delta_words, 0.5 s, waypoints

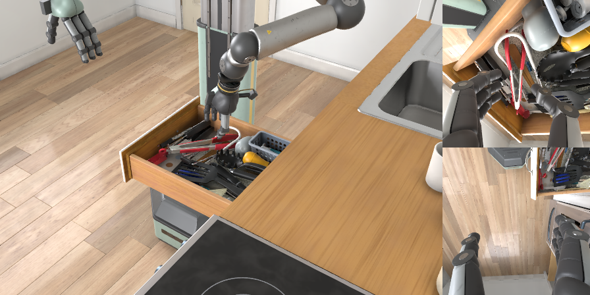R -376 553 1142, 0 100 0, 82 0 -57, 126, tips 0 -75 145, 23 74 147, 0 74 147, -23 74 147. L -9 834 1199, -20 96 20, 23 24 -94, 52, tips 0 36 145, 23 -34 147, 0 -34 147, -23 -34 147. Camera 947, 0 61 79, 100 0 0

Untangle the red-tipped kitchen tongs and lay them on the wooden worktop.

R right 0 tipaway 0 L left 4 down 13 away 4 tipaway 2 ccw 5 tipright 1 open 1t500500500i500500500m500500500r500500500
